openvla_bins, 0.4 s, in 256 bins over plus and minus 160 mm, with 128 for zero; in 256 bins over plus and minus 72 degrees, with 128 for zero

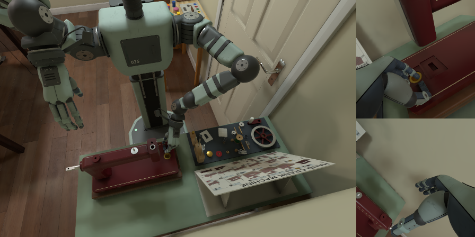R -248 -25 453, 0 53 85, 24 82 -51, 81, tips 13 -10 103, 18 89 104, 3 90 105, -11 90 102. L -60 130 832, -45 58 69, -24 -82 53, 21, tips 13 -16 104, 13 -61 105, 5 -37 56, -8 -35 49. Base. Camera 849, 0 -53 -85

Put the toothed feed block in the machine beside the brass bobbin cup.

128 128 128 128 128 128 255 128 128 128 128 128 128 128 128 128 128 128 128 127 127 126 128 128 128 83 129 125 128 128 128 127 128 129 131 128 129 131 128 128 128
